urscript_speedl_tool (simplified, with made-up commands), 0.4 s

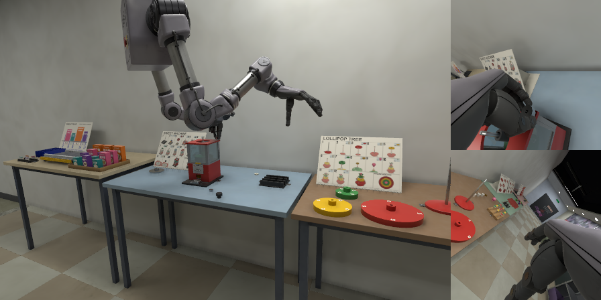R 284 90 993, 19 92 -34, 90 -30 -32, 96, tips 15 -12 123, 26 105 124, 5 106 125, -16 106 122, -40 102 103. L -56 252 1703, -1 100 -1, 38 0 -93, 17, tips 16 -31 124, 22 -63 125, 5 -62 125, -11 -40 65, -27 -38 58. Base. Camera 524, -1 20 98, 100 4 0

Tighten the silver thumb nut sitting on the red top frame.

right: speedl(in_tool([0.000, 0.000, 0.000, 0.00, 0.00, 0.00]), a=5)
right: rq_move(0)
right: set_thumb([0.000, 0.000, 0.000])
right: set_index([0.000, 0.000, 0.000])
right: set_middle([0.000, 0.000, 0.000])
right: set_ring([0.000, 0.000, 0.000])
right: set_little([0.000, 0.000, 0.000])
left: speedl(in_tool([0.001, 0.003, 0.001, 0.01, -0.01, 2.09]), a=5)
left: rq_move(254)
left: set_thumb([0.000, -0.016, -0.007])
left: set_index([0.000, 0.011, -0.004])
left: set_middle([0.000, 0.010, -0.005])
left: set_ring([0.000, 0.000, -0.007])
left: set_little([0.000, 0.000, -0.006])
set_base([0.000, 0.000, 0.000])
